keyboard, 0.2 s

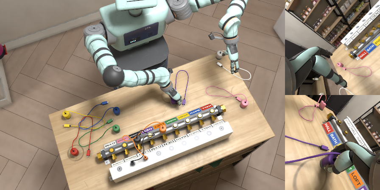R 106 1539 623, -1 100 0, 72 1 -70, 27, tips 13 16 104, 20 56 105, 4 57 105. L 348 1294 706, 0 100 0, -37 0 93, 81, tips 13 10 103, 18 -89 104, 3 -90 105. Base. Camera 1572, -4 92 39, 100 4 0

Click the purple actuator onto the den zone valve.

R> a1 r7 s1 x15 thumb 0 2 0 index 0 -1 0 middle 0 -1 0
